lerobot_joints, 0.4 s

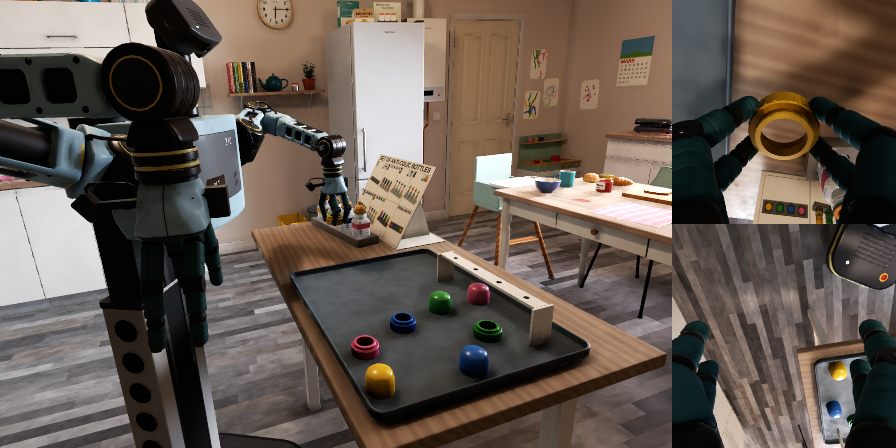R joints 46 124 -38 123 -64 88 80, 291 -449 293, 0 0 -100, -34 94 0, 112, tips 19 -66 131, 19 66 131, -19 66 131, -19 -66 131. L joints 58 112 -72 138 -91 73 159, 281 385 140, 0 0 -100, -65 76 0, 37, tips 19 27 131, 19 -27 131, -19 -27 131, -19 27 131. Torso joints 731. Base. Camera 528 -804 492, -19 94 -29, 98 19 -5
{"right_j1.pos": 46.3, "right_j2.pos": 123.7, "right_j3.pos": -38.1, "right_j4.pos": 123.0, "right_j5.pos": -64.2, "right_j6.pos": 88.2, "right_j7.pos": 79.7, "right_grip.pos": 100, "right_thumb_x.pos": 18.6, "right_thumb_y.pos": -65.9, "right_thumb_z.pos": 131.1, "right_index_x.pos": 18.6, "right_index_y.pos": 65.9, "right_index_z.pos": 131.1, "right_middle_x.pos": -18.6, "right_middle_y.pos": 65.8, "right_middle_z.pos": 131.2, "right_ring_x.pos": -18.6, "right_ring_y.pos": -65.8, "right_ring_z.pos": 131.2, "left_j1.pos": 57.6, "left_j2.pos": 111.6, "left_j3.pos": -71.5, "left_j4.pos": 138.1, "left_j5.pos": -91.0, "left_j6.pos": 73.3, "left_j7.pos": 159.3, "left_grip.pos": 33, "left_thumb_x.pos": 18.6, "left_thumb_y.pos": 26.5, "left_thumb_z.pos": 130.6, "left_index_x.pos": 18.6, "left_index_y.pos": -26.7, "left_index_z.pos": 130.7, "left_middle_x.pos": -18.6, "left_middle_y.pos": -27.2, "left_middle_z.pos": 130.8, "left_ring_x.pos": -18.6, "left_ring_y.pos": 27.2, "left_ring_z.pos": 130.7, "t1.pos": 731.0, "forward.pos": 0.0, "left.pos": 0.0, "turn_left.pos": 0.0}

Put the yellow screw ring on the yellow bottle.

{"right_j1.pos": 46.3, "right_j2.pos": 123.7, "right_j3.pos": -38.4, "right_j4.pos": 123.2, "right_j5.pos": -64.4, "right_j6.pos": 88.0, "right_j7.pos": 79.8, "right_grip.pos": 100, "right_thumb_x.pos": 18.6, "right_thumb_y.pos": -65.8, "right_thumb_z.pos": 131.2, "right_index_x.pos": 18.6, "right_index_y.pos": 65.7, "right_index_z.pos": 131.2, "right_middle_x.pos": -18.6, "right_middle_y.pos": 65.7, "right_middle_z.pos": 131.2, "right_ring_x.pos": -18.6, "right_ring_y.pos": -65.7, "right_ring_z.pos": 131.2, "left_j1.pos": 60.9, "left_j2.pos": 126.7, "left_j3.pos": -76.5, "left_j4.pos": 122.3, "left_j5.pos": -80.9, "left_j6.pos": 72.2, "left_j7.pos": 159.6, "left_grip.pos": 20, "left_thumb_x.pos": 18.2, "left_thumb_y.pos": 16.9, "left_thumb_z.pos": 128.0, "left_index_x.pos": 18.6, "left_index_y.pos": -11.9, "left_index_z.pos": 126.5, "left_middle_x.pos": -18.6, "left_middle_y.pos": -12.2, "left_middle_z.pos": 126.8, "left_ring_x.pos": -18.6, "left_ring_y.pos": 11.6, "left_ring_z.pos": 126.6, "t1.pos": 732.3, "forward.pos": 0.1, "left.pos": 0.0, "turn_left.pos": 0.0}
